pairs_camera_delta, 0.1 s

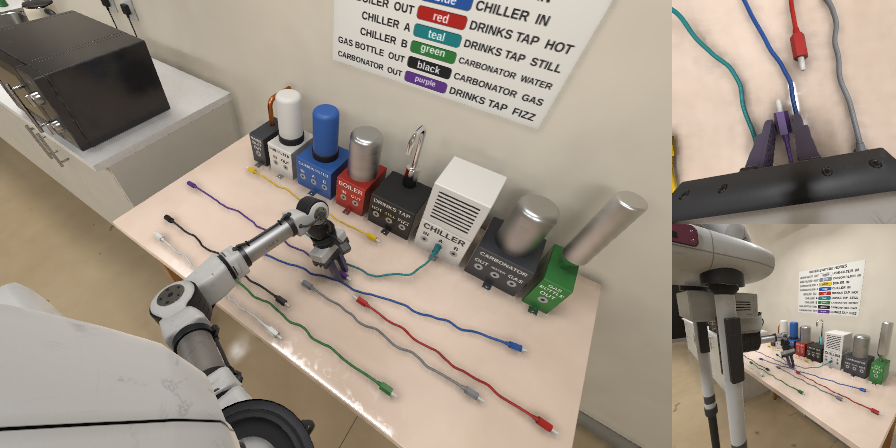R 14 138 942, 33 77 55, -56 63 -54, 23. Base. Camera 829, 3 -65 -76

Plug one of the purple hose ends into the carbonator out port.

position x=+0 y=+0 z=+1 rotation rx=+0.1 ry=-0.3 rz=+0.3 grip=-23 | base forward=+0 left=+0 turn_left=+0.0
